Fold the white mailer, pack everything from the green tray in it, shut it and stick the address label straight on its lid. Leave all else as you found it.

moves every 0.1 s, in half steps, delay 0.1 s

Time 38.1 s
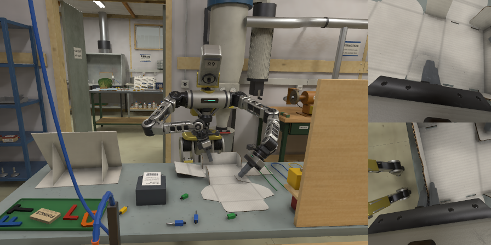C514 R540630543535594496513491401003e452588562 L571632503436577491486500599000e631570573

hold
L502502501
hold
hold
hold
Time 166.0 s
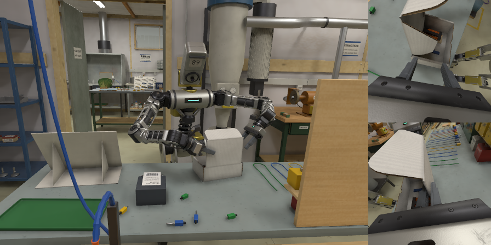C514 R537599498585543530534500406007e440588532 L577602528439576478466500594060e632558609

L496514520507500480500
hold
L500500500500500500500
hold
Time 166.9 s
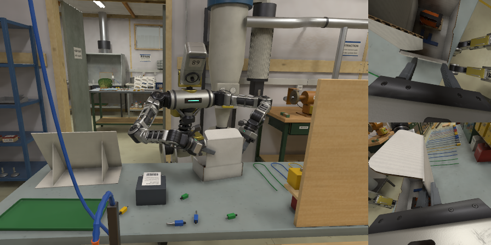C514 R537599498585543530533500406007e439587532 L571615530453587485469500595060e630558602

L500520500499500502500
R500500503501500498540 L500516500
R500500500501500498540 L500510500
R502500501500498500540
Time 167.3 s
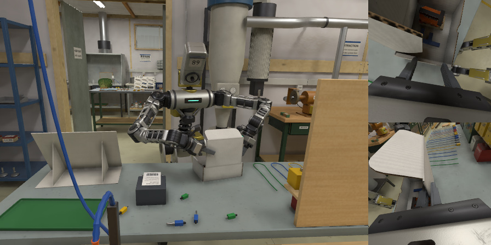C514 R537599498585542530533500406022e439587532 L570618530452586484469500595060e630559602

R501502498500500500540
R501502498500500500540
R500500500500500500534
hold
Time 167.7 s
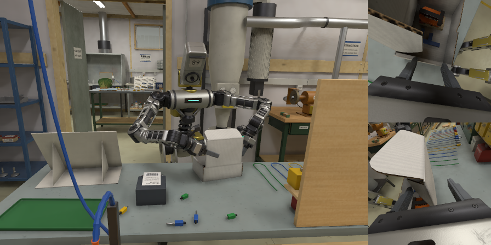C514 R537599498585542531534500406102e440587532 L570618530452586484469500595060e630559602

hold
R497500503
R485488521499502507500
R472476542497506513500
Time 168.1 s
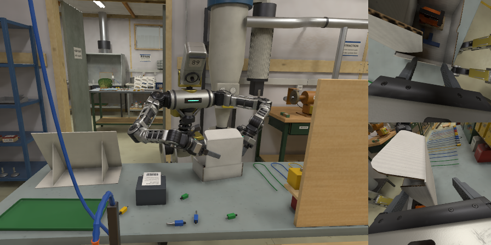C514 R536599499585542530534500406110e439588532 L570618530452586484469500595060e630559602

R476474537494506516500
R489478519493502523500
R496470505490500536500
R500464500487500546500
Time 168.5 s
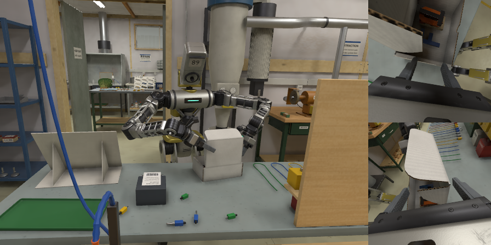C514 R532594505580554526531500405110e432583532 L570618530452586484469500595060e630559602

R504468501485498545500
R512480505488498539500
R525492511487500537500
R543500518488500539500e575450477
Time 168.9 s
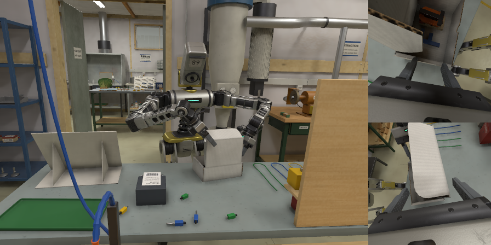C514 R533588506559579519531500405110e440570525 L570618530452586484469500595060e630559602

R562508526487500546500e603444480
R568512534484500550500e624446490
R538520551490500539500e582470499
R498526564499500526500e530496502
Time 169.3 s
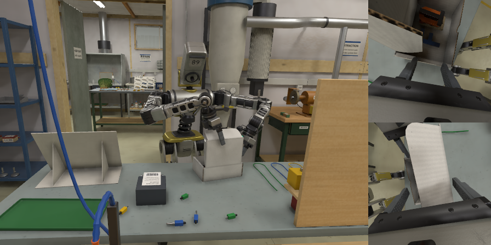C514 R546589513526596509531501405110e465558521 L570618530452586484469500595060e629559602

R477528564504500520500e507508501
R481524560507498519500e507504501
R483528554507498522500
R485532548507498522500
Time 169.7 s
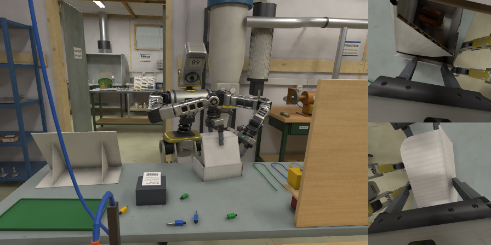C514 R542594525512599511530506405110e466559521 L570618530452586484469500595060e629559602

R488534539506498521500
R492532528501496517465e519498503
R500526500489498507500e510488501
R509520477478500495478
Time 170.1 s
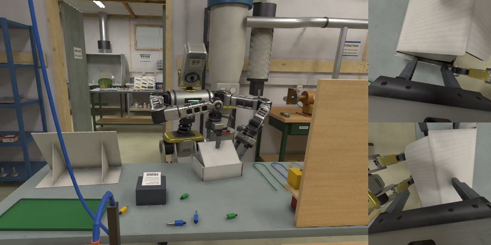C514 R540601533496599512531512406078e471558522 L570618530452586485469500595060e630559602

R509518471475500492500
R507518477477500493494
R507514480480500493500
R507514480484500494493
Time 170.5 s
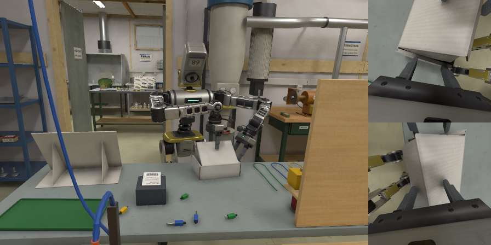C514 R541604529501600496531496405066e470558522 L570618530452586485469500595060e629559602

R507512480
R507512480
R506508484
R502506494498500499497
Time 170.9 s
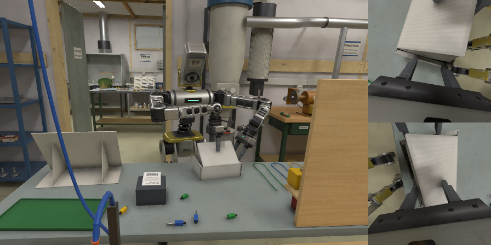C514 R543607525503599489531488406059e469559522 L570618530452586484469500595060e629559602

R500512500490500497500
R500518503481500494490
R500522503478500492500
R499524504480500493500
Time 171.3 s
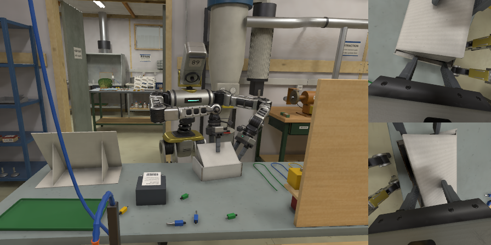C514 R542609525506598479530478407057e468559522 L570618530452586484469500595060e629559602

R499516502488500495500
R501508498
R501504498502500501515
hold
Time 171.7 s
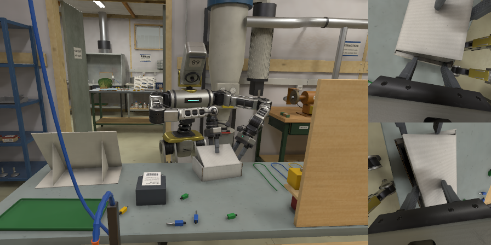C514 R542611526510595472529470409056e468560522 L570618530452586484469500595060e629559602

hold
R501502496500500500486
hold
hold
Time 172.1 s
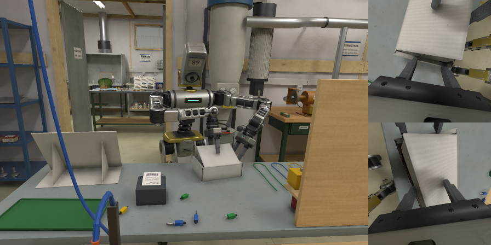C514 R542611526509596472529471409061e468560522 L570618530452586484469500595060e629559602

R499506502506500502500 L500502500
R498512506512500505519 L503492503
R495514512519500506500 L518468507
R496512515522500505500 L532446509
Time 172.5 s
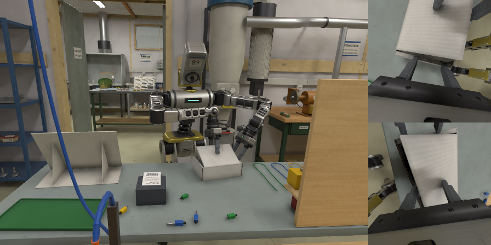C514 R542612526508597476530474408064e468561522 L570618530452586485469500595060e630559602

R494510516523500507500 L526460506
R494510519523498509510 L510486503
R494510516526498509500
R496514515526500509500
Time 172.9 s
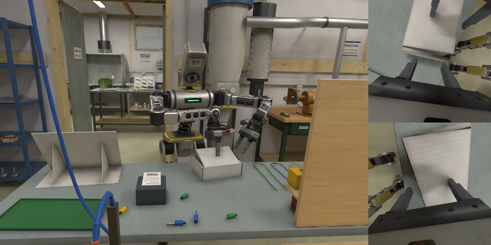C514 R541613529503600491531490405091e468563522 L575610532452586484469500595060e631556606

R495516512520500507500
R498514509515500504500
R500512503
R500512503
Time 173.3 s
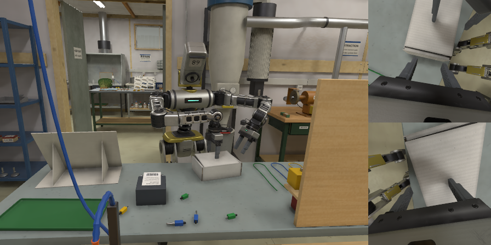C514 R540616531498600505531506405090e469565523 L575610532452587484469500595060e631556606

R500510500
hold
R500502500
hold
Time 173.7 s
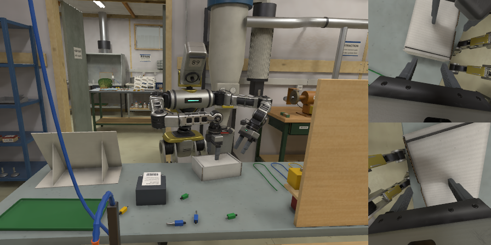C514 R540617531498600506531507405090e470566523 L575610532452587484469500595060e631556606

R500496500 L498496499
R497472500 L498470499
R494446498498500499460 L498444496500500497500
R485450493494500498460 L495444488496500492500
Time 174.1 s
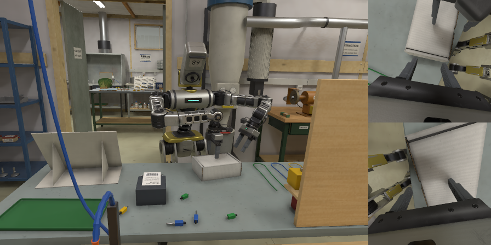C514 R540612531498600506531506405090e469563522 L575604531453587484469500595060e631554606

R472470484490502497460e467476493 L487456476492500485500e489468475
R445490466480504493474 L479462456487500476500e480460459
R418496454468504488500 L473464445483502467500
R398500444462504486500 L480476462488500477500
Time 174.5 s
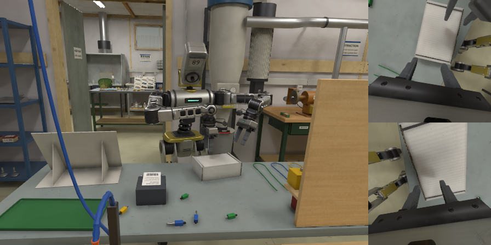C514 R529608525504599491529490405050e455560521 L571595523468592476471514595060e627546597

R387500438458504485500 L493492486495500490500
R384500438455504485500
R383498437455506485500
R381496436456506484500 L500500500
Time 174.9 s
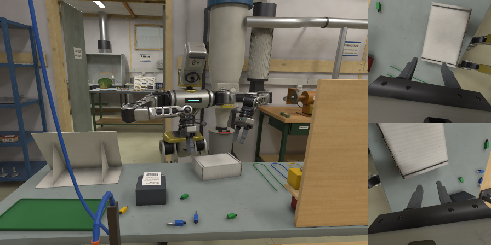C514 R504607511515590459522456413035e424560529 L570594521472593474471517594060e626545595

R380496437456506484500
R380494437455506485500
R381492436455506485500
R380492437453506484500
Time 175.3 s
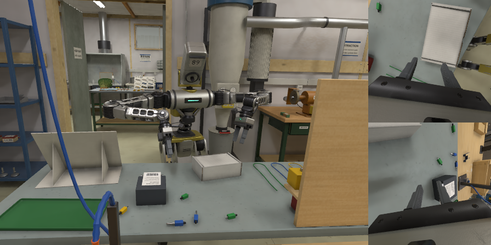C514 R478606497522569431512428431035e397559552 L570594521472593474471517594060e626545595

R388492444458504485500
R431496467474502491500
R475498489
hold
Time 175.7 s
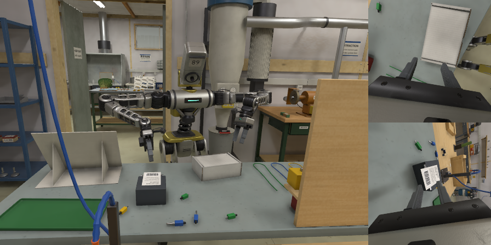C514 R463605490526552419505415447035e389554567 L570594521472593474471517594060e626545595

hold
R498520493484502500497 L500500500500500500460
R499540489470502498500 L500500500500500500460
R502550488466500497500 L500500500500500500460
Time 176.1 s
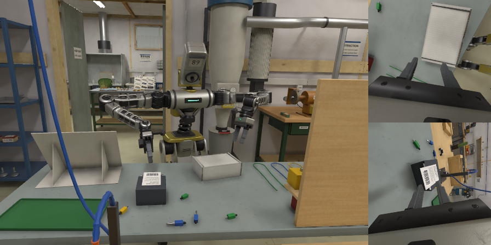C514 R463609488525543413504410457032e390556565 L570594521472593474471517594028e626545595

R502544491466500497500 L500500500500500500472
R504530493476500498500
R505518488486500498500
R506510481490500499500
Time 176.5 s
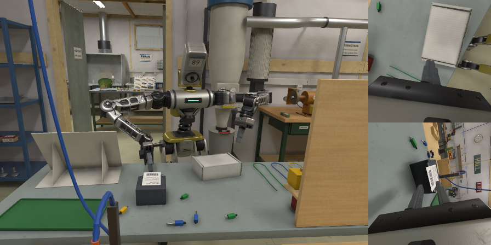C514 R463616487525527407502404473032e392561560 L570594521472593474471517594000e626545595

R506506474e512506479
R510504464
R511500459500500500468
R506502474
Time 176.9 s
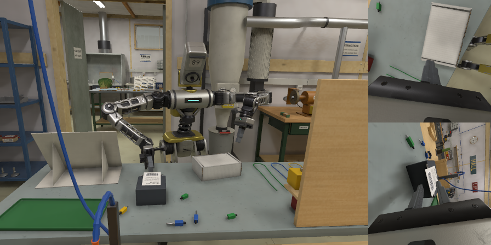C514 R465618480526524406502403476030e395564556 L570594521472593474471517594000e626545595

hold
hold
R500504497
R500482497
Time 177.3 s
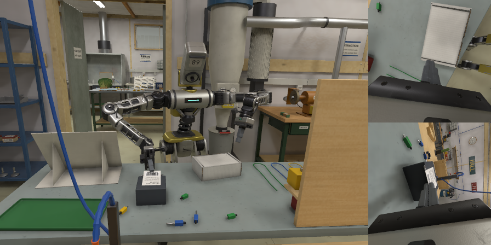C514 R465617478526523406502403477000e396564554 L570594522472593474471517594000e626545595

R500458497
R501438496
R503438500
R509450505
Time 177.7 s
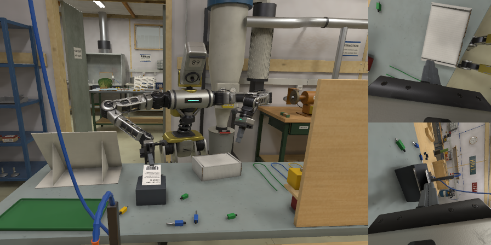C514 R466607478526524406502403476000e394561556 L570594521472593474471517594000e626545595

R518466510500498500500
R534478519500496500500
R554488530500496500500
R577498545500494500500
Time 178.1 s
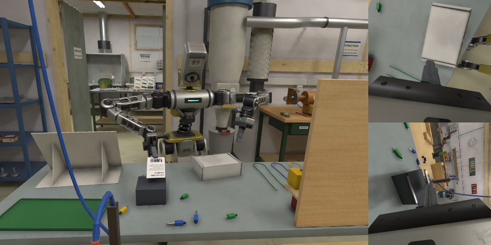C514 R471600481527524407502403476000e394560557 L570594521472593474471517594000e626545595

R595502557500492500500e544530445
R604502562500492500500e561536434
R607500562500492500500
R606502564500492500500
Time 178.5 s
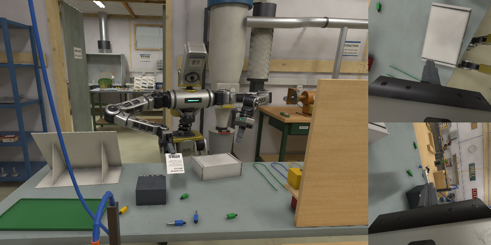C514 R495601495533524409504403476000e407568543 L570594521472593474471517594000e626545595

R604502562500492500500
R604500562500492500500e605550447
R606500564500490500500e614546455
R606500564498490499500e622544467
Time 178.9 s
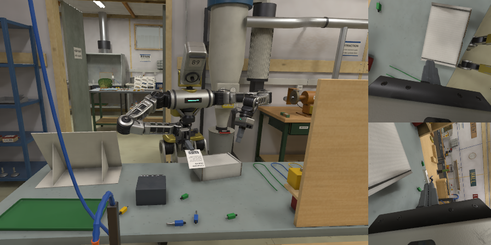C514 R514601507538524411505403476000e423577534 L570594521472593474471517594000e626545595

R604502562500492500500e625544480
R606502564500492500500e624540493
R599502560500492500500e614532502
R560500538
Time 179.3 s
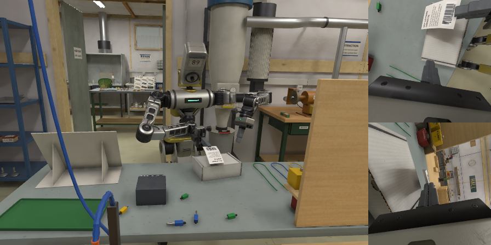C514 R540601522544524413507403477000e455588530 L570594521472593474471517594000e626545595

R521500512500498500500
hold
hold
L500500500
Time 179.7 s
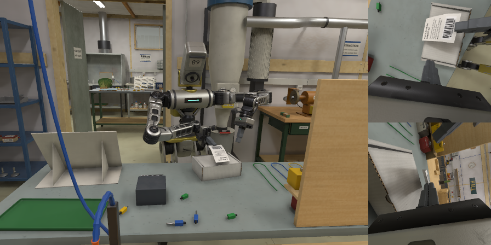C514 R542601524545524414507403477000e459589530 L570594521472593474471517594000e626545595

hold
R498516509
R494546526500498500500
R490562533 L485510490
R491554526 L457528474
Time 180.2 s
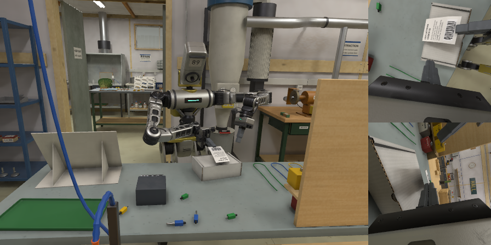C514 R542606526545524414507403477000e458591531 L570594521472593474471517594000e626545595

R496534515 L437544463
R499516504 L431546460500498500500
R500504503 L433546461
L434546460e447516445
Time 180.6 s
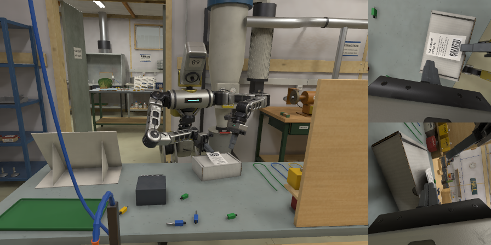C514 R540614530545524414507403477000e458596534 L557603513472593475471517594000e616550582

L442548466e452518454
L457550479e466518469
L475546489e479520482
Re504494495 L490536497
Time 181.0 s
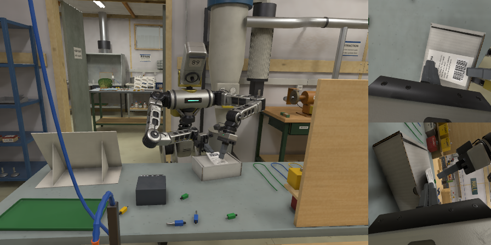C514 R540613530545524414507403477000e458596534 L546614507472593475471517594000e608553574

R500500500500500500514 L498522499
R500498500500500500513 L500510500
R500502500
hold
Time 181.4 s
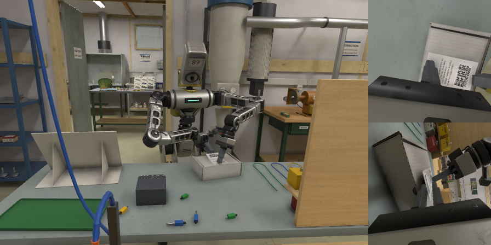C514 R540613530545524414507403477013e458595534 L545616507472592474470517594000e608554574

R499500504
R494496516
R492496525
R492496528
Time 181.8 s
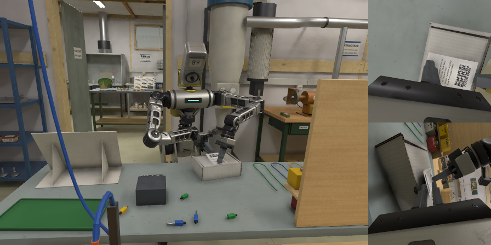C514 R540613532545524414507403477013e458596534 L545616507472592474470517594000e608554574

R493498520e500516513
hold
R499500502
hold
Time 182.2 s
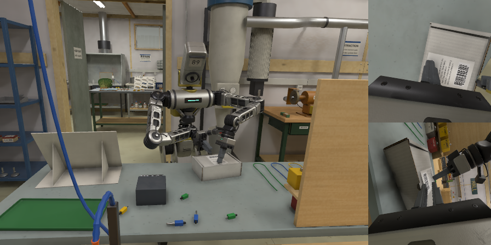C514 R538612537545524414508403477013e459598536 L545616507472592474470517594000e608554574

hold
R474492491512506505500e472510508 L500498500
R449482480522512511537e454510508 L499488504
R441478474527512512500 L492488525
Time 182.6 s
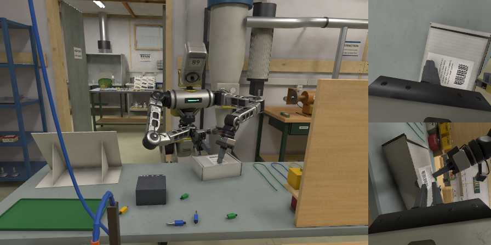C514 R533611534540533415510406469014e454600537 L545616507472593475471517594000e608553574

R448480469529508512500 L488498545
R454482461529504512500 L491512535
R458484454529502512500 L497518513
R459486452531502510500 L499504502
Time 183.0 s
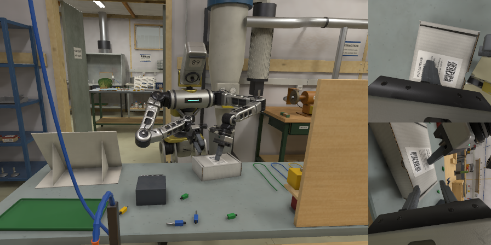C514 R523606526533554423517416449050e443594535 L543617514472593474470517594000e610553576

R461486454532500509500 L499488504
R464484453530500507500 L491488526
R465486457528500508500 L487496546
R478492473519500506500 L490512536
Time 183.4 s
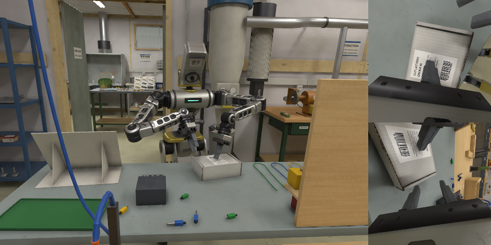C514 R515603516529572437521431431050e432586533 L541615519472593474471517594000e612552578

L495518512
R500500500 L499504502
L499488504
L492488525
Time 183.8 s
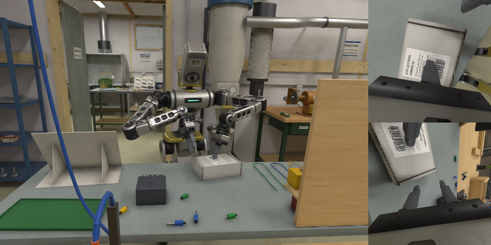C514 R513603515528574439522433429050e431585533 L541616521472593474471517594000e613553578

L485496545
L489510535
L496520515
L500518503
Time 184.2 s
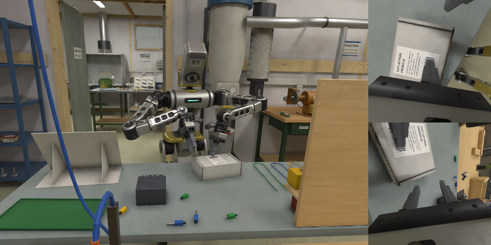C514 R514603515528574439522433429050e431585533 L539617527472593474470517594000e614553579

hold
hold
hold
L504476501
L512444502500500500540e508464509
